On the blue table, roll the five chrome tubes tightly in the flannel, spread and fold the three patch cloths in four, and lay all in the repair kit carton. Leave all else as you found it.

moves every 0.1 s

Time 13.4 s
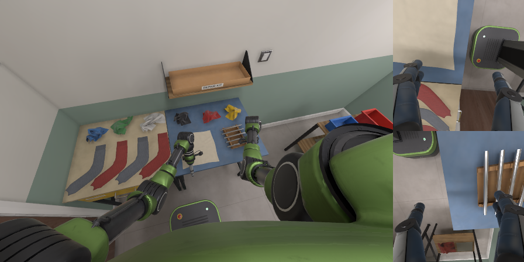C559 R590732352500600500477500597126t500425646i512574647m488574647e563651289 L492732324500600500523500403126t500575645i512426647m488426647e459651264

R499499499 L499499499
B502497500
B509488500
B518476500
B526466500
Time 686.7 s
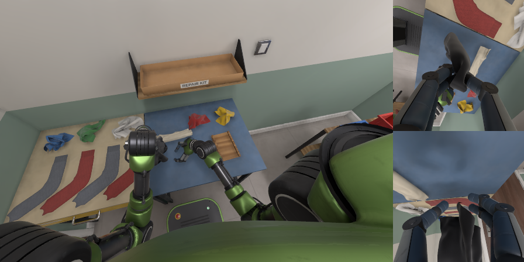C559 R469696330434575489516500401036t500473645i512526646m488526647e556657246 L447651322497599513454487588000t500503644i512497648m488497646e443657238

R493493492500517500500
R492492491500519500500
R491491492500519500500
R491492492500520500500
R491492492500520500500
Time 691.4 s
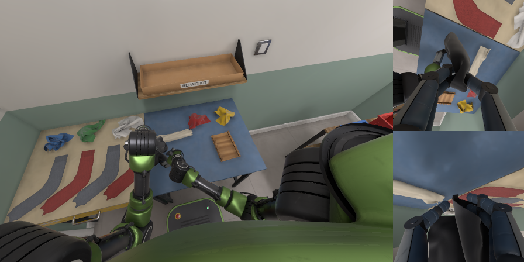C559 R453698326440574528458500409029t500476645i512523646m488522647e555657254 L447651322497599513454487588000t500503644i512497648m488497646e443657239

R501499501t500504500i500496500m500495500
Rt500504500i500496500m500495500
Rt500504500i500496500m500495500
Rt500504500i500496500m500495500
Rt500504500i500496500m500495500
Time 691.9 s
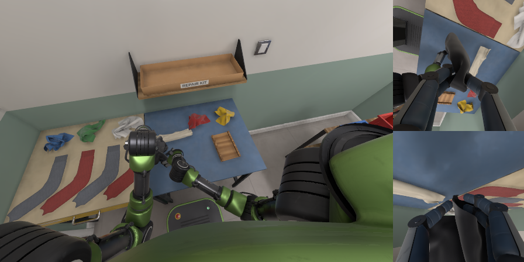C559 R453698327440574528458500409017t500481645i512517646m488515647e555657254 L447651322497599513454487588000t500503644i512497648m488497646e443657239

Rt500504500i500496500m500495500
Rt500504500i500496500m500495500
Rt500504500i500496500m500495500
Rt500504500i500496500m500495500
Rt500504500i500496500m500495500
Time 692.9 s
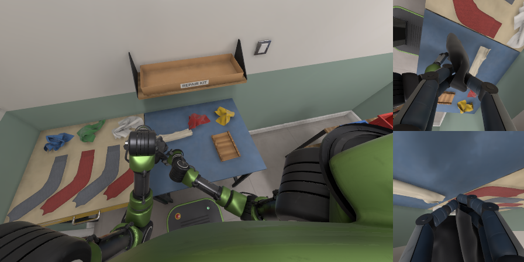C559 R453698327440574528458500409000t500491646i512505647m488503648e555657254 L447651322497599513454487588000t500503644i512497648m488497646e443657239

Rt500506500i500495500
Rt500506500i500495500
Rt500504498i500498499m500496498
Rt500515492i500489494m500487493
Rt500525485i500481489m500479488
R503497500500499499500t500530481i500477487m500475485 L500501499
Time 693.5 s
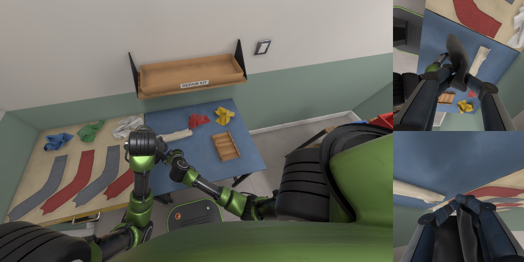C559 R453698327440574528458500409000t500494646i512503646m488503648e555657254 L447651322497599513454487588000t500503644i512497648m488497646e443657239

R506494501500498497500 L499502499
R510488503501495495500 L497505498501501499500
R514483504501493492500 L496506498
R517480505501492490500 L495508497502501498500
R519478505501491489500 L494509498
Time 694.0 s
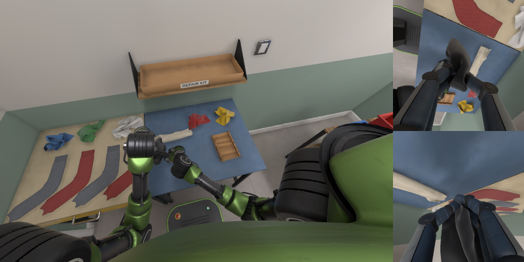C559 R458693328444579525465504407000t500495645i512502646m488502647e556657253 L446653322498599514455486588000t500503644i512497648m488497646e442657235

R520477506502490489500 L494510498502501498500
R520476506502490489500 L494510498
R520476507502490489500 L494510498502501498500
R520476507502490488500 L494510498502501498500
R520477506501490488500 L493511498501502498500
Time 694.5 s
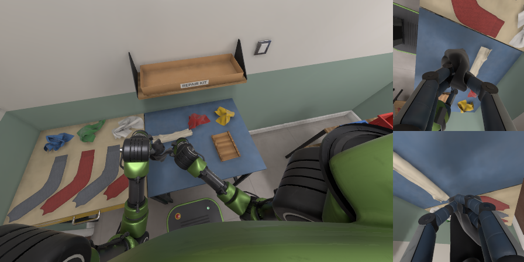C558 R464683332455587519480511403000t500496645i512502646m488502647e552658253 L441658322501599517456485589000t500503644i512497648m488497646e437658230

R520476506501490488500 L493511498501502498500
R519477506501491489500 L494510498
R518479505502491489500 L495509498502501499500
R515483504501493491500 L496507498502501499500
R511486503501494493500 L496505498
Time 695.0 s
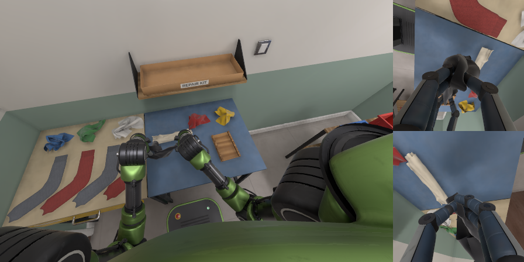C559 R475674333468593515496515401000t500496645i512501646m488502647e552657255 L441662321504598518457485589000t500503644i512497648m488497646e440657223

R507491502 L498503498
hold
hold
hold
hold
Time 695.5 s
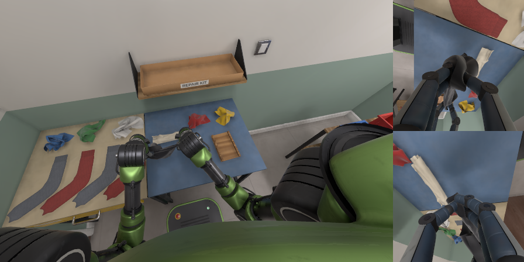C559 R477672334471594515500515401000t500496645i512501646m488503647e551658255 L440663321504598519457485589000t500503644i512497648m488497646e440657222

hold
hold
L500499498
hold
hold
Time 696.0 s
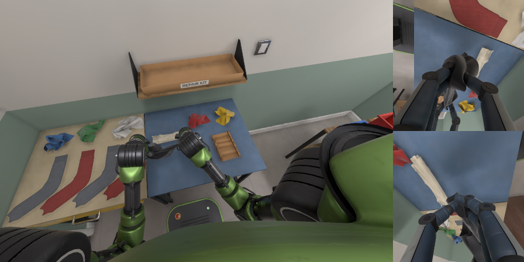C558 R474672335471594515499515401000t500496645i512501646m488503647e547658256 L437663322504598519458485589000t500503644i512497648m488497646e437657223

hold
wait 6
Lt500482489i500518490m500515492
L501499499t500502497i500497497m500496498
Lt500521501i500477499m500478500
Lt500527502i500471499m500473501
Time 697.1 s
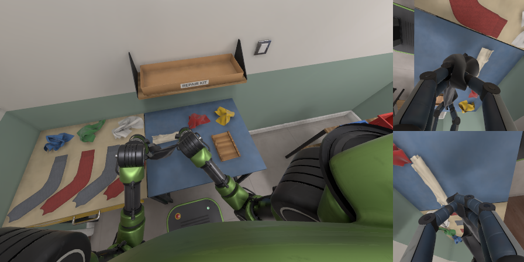C558 R474672335471594515499515401000t500496645i512501646m488503647e547658256 L437663322504598519458485589000t500507643i512493646m488492645e437657223

Lt500531502i500472500m500473501
Lt500517500i500485499m500484500
Lt500507500i500494500m500493500
Li500499500
hold
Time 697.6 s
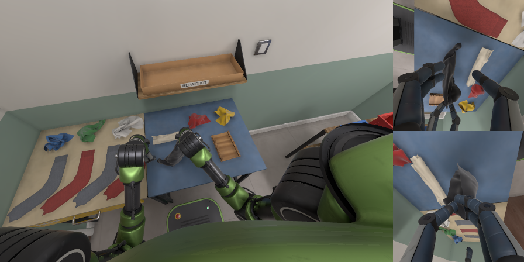C558 R474672335471594515499515401000t500496645i512501646m488502647e547658256 L437663322504598519458485589051t500534645i512467647m488467647e437657223

hold
Lm500501500
hold
hold
hold
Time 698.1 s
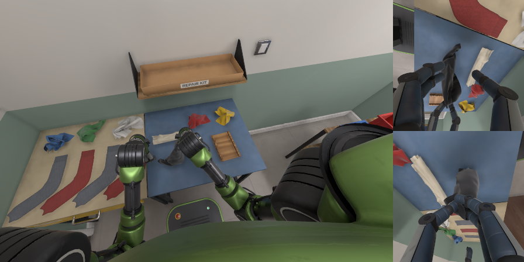C558 R474672335471594515499515401000t500496645i512501646m488502647e547658256 L437663322504598519458485590050t500534646i512467647m488467647e437657223

hold
hold
hold
hold
hold
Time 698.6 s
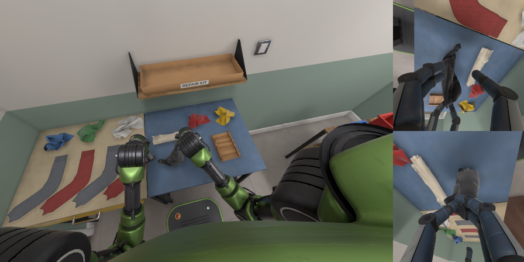C558 R474672335471594515499515401000t500496645i512501646m488502647e547658256 L437663322504598519458485590050t500534646i512467647m488467647e437657223

R502496500501499499500 L498498499500500499500
R503492502 L496496498501500498500
R505487505502499498500 L493495497501500497500
R506482507503500498500 L492494497501500496500
R507478508504500497500 L490495497501500496500
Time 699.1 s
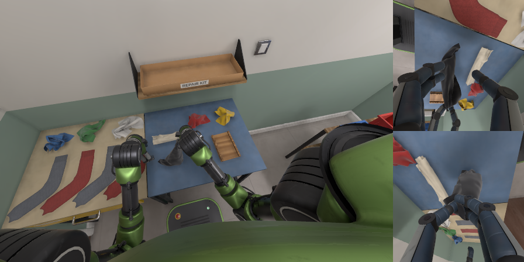C558 R476668337473595516500517401000t500496645i512501646m488503647e546658257 L435662321508598519458486589050t500534646i512467647m488467647e438657223

R507475508504500497500 L490495497501500495500
R506474508505499496500 L490497496501500495500
R504474507505499496500 L492498496501500494500
R502473505505499497500 L493500497501500493500
R501473504506499498500 L495501498501501491500
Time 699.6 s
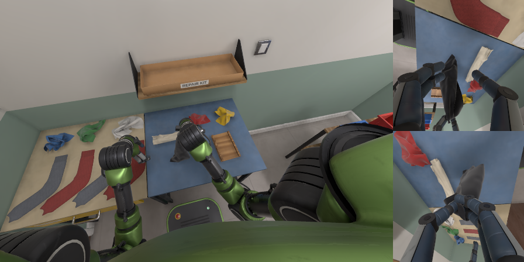C559 R480657340477595523503524403000t500496645i512501646m488503647e545657261 L434660319516596521456488589050t500534646i512467647m488467647e443657221

R500472504507499498500 L496504498501502489500
R500472503507499499500 L496507498501502488500
R499472502507499499500 L496511498500502487500
R499472502507499500500 L497515499500503487500
R500474502507499499500 L498517499500503487500
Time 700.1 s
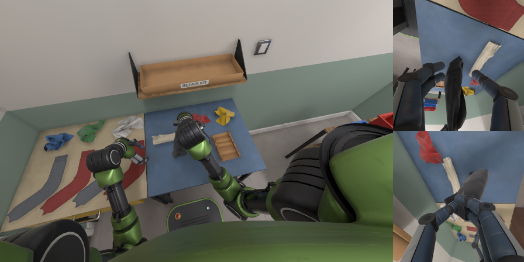C558 R478647342478593531504533406000t500496645i512501646m488503647e538657264 L430664320532593520457495590050t500534646i512467647m488467647e441657222

R500475501506499499500 L498517499500502489500
R500480500505499499500 L499515499500501491500
R500485499504499500500 L500511499501501493500
R501491499 L500507499
hold
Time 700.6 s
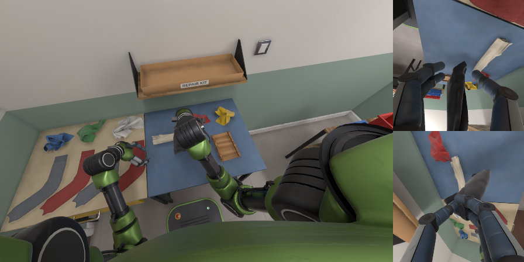C559 R480637342479590538506540409000t500496645i512501646m488503647e538656266 L432670319546587520459501591050t500534646i512467647m488467647e447657220

hold
hold
hold
hold
hold
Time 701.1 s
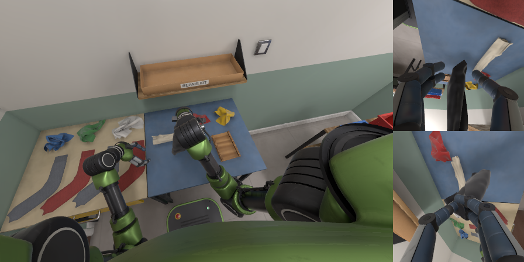C559 R480637342478590538506540409000t500496645i512501646m488503647e538657266 L432670319547586520459501591050t500534646i512467647m488467647e447657220

hold
hold
hold
hold
hold
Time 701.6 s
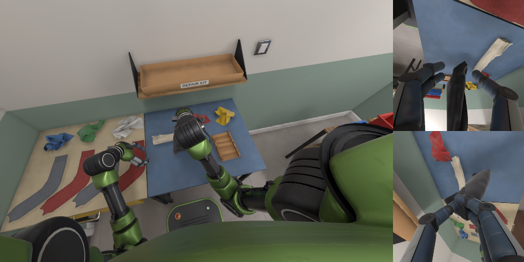C559 R480637342478590538506540409000t500496645i512501646m488503647e538657266 L432670319547586520459501591050t500534646i512467647m488467647e447657220

hold
hold
hold
hold
hold
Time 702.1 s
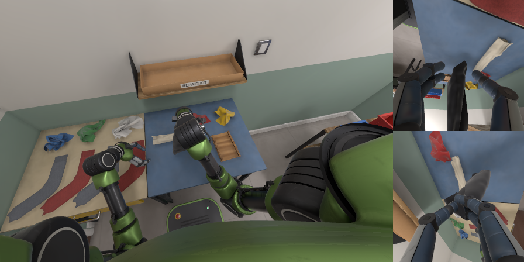C559 R480637342478590538506540409000t500496645i512501646m488503647e538657266 L432670319547586520459501591050t500534646i512467647m488467647e447657220

hold
hold
hold
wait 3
R500501503501499499500 L501500500
R499504508501498498500 L501500500499500501500
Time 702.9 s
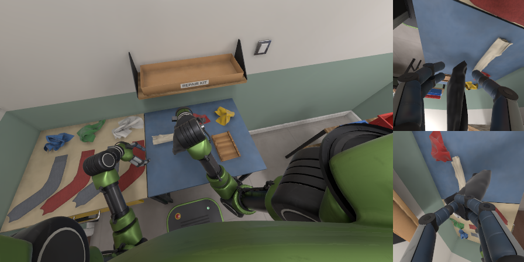C559 R480637343479590539507541409000t500496645i512501646m488503647e538656267 L432670319547586520459501591050t500534646i512467647m488467647e447657220

R499508514502496496500 L502501501499500502500
R499513517502494495500 L503501502499500503500
R500519515502491493500 L504502504499500504500
R501524509502490491500 L505503505499500505500
R503525497502492491500 L506504505499500505500
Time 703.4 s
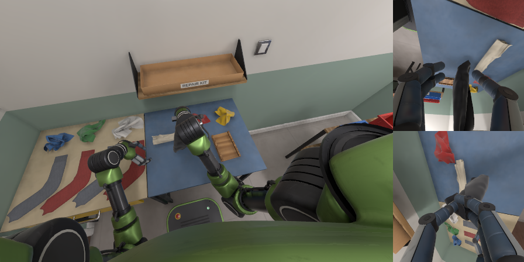C559 R480644349484591539521541411000t500496645i512501646m488503647e539657266 L434672321542589518459501591050t500534646i512467647m488467647e446657221

R504524486501495492500 L506503505500500505500
R505522477500497494500 L506503505500500505500
R506520474499497495500 L506503504499500504500
R506519474499497495500 L506503504499500504500
R506519475498498495500 L506503504499500504500
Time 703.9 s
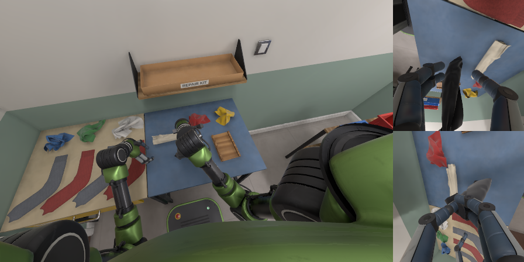C558 R479654341490592538528539412000t500496645i512501646m488503647e544658259 L433674324537592517460499592050t500534646i512467647m488467647e441657222

R506520476498498496500 L506504504499500504500
R507522477497499498500 L506504504499500503500
R507523477496499499500 L505503504498501503500
R507523478496499499500 L505502503498501503500
R508523478496499499500 L505503503498501504500
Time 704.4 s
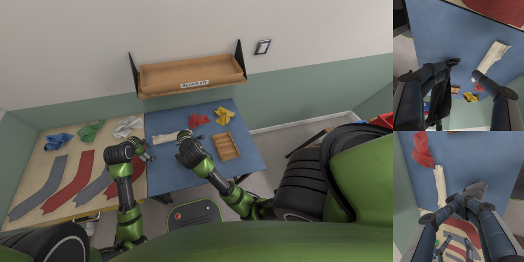C558 R482664331493594533531533411000t500496645i512501646m488502647e552658252 L435676326531594514461499592050t500534646i512467647m488467647e440658224

R508523479496499499500 L505503503499500503500
R509523479497499499500 L505503503499500503500
R508524479497499499500 L505503502499500503500
R508524479497499499500 L505503502498500503500
R508524480496499499500 L506503502498500503500
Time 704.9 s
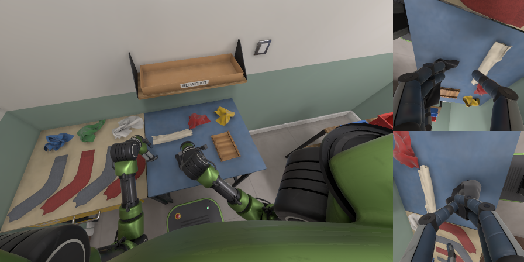C558 R485674323494596529533529410000t500496645i512501646m488502647e562656247 L437677327527595512461499592050t500534646i512467647m488467647e439658226

R508524480496499499500 L506503503498500503500
R508525480496499499500 L506504504498501503500
R508525479497499499500 L507504504498501503500
R507525480497499499500 L507505504498501503500
R506525480497500499500 L508505504498500503500
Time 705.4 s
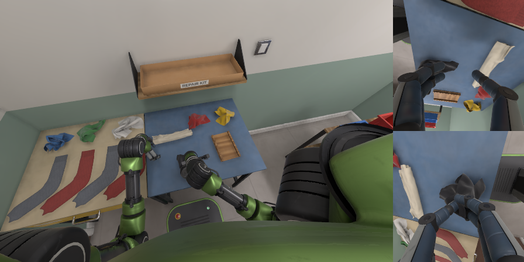C558 R488686313495597523534523409000t500496645i512501646m488502647e570654243 L440679329522597509462501592050t500534646i512467647m488467647e438658228

R506525480497500499500 L508505504498500503500
R506525480497500499500 L509505505498500502500
R506525481497500499500 L509505505498500502500
R505524482497500500500 L509505504498501502500
R505523483497500500500 L508505503498501502500
